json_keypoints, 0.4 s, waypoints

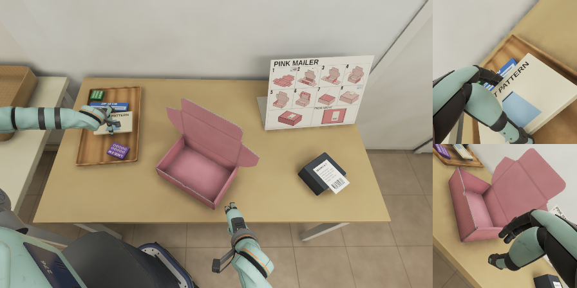R 435 -135 163, 13 16 -98, 63 75 20, 30, tips 12 18 105, 18 61 105, 4 61 105. L 431 495 51, 2 3 -100, -64 -77 -4, 81, tips 13 16 101, 18 -92 103, 4 -92 104. Base. Camera 273 -190 897, 39 31 -87, 67 -74 4
{"right": {"points": [419.7, -153.6, 280.5, 419.7, -153.7, 157.9, 451.2, -116.0, 168.2], "thumb": [12.2, 17.8, 104.7], "index": [17.9, 60.7, 105.0], "middle": [3.8, 60.5, 105.1]}, "left": {"points": [428.5, 491.7, 170.8, 399.1, 456.7, 49.0, 463.4, 533.9, 52.8], "thumb": [12.9, 15.5, 100.6], "index": [17.9, -92.2, 102.8], "middle": [3.7, -91.8, 104.5]}, "base": [0.0, 0.0, 0.000]}

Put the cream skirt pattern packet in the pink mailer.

{"right": {"points": [419.5, -154.0, 280.5, 419.4, -154.1, 157.9, 450.9, -116.3, 168.2], "thumb": [12.3, 17.7, 104.7], "middle": [3.9, 60.6, 105.0]}, "left": {"points": [428.6, 491.7, 188.5, 399.2, 456.7, 66.8, 463.4, 533.7, 70.5], "thumb": [12.9, 8.2, 102.7], "index": [17.7, -83.2, 105.8], "middle": [3.7, -88.0, 105.3]}, "base": [0.0, 0.3, -0.001]}
